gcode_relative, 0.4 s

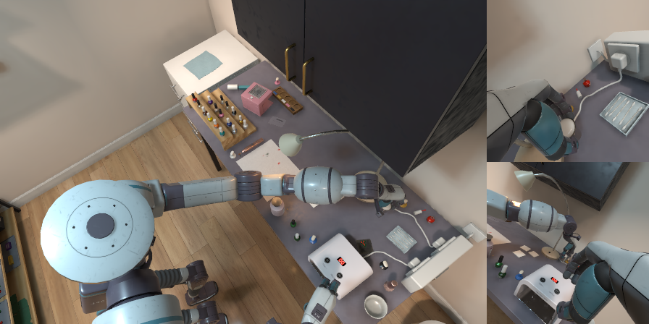R 601 -266 223, 27 25 -93, 83 44 35, 46, tips 22 25 153, 33 91 154, 9 91 154. L 1015 -44 85, 0 -4 -100, -100 3 -1, 33, tips 22 -29 153, 34 -82 154, 9 -83 154. Base. Camera 473 -366 1339, 5 53 -85, 93 -34 -16

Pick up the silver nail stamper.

T1 G91 G1 X-6.2 Y13.9 Z-6.9 A9.7 B-5.2 C-0.5 S46.5
T2 G91 G1 X-68.2 Y47.9 Z2.9 A-15.1 B2.9 C-0.2 S18.6
